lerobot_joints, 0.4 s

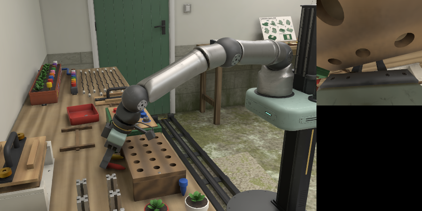R joints -30 75 -23 38 5 48 44, 803 255 26, 43 -14 -89, 31 95 0, 36. Torso joints 501. Camera 849 1090 486, -24 -91 -33, -96 26 -3
{"j1.pos": -30.3, "j2.pos": 75.2, "j3.pos": -23.3, "j4.pos": 37.7, "j5.pos": 4.6, "j6.pos": 48.5, "j7.pos": 43.5, "grip.pos": 32, "t1.pos": 501.4}

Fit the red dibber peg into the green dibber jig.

{"j1.pos": -30.3, "j2.pos": 75.8, "j3.pos": -23.2, "j4.pos": 37.5, "j5.pos": 4.6, "j6.pos": 48.1, "j7.pos": 43.7, "grip.pos": 17, "t1.pos": 501.4}
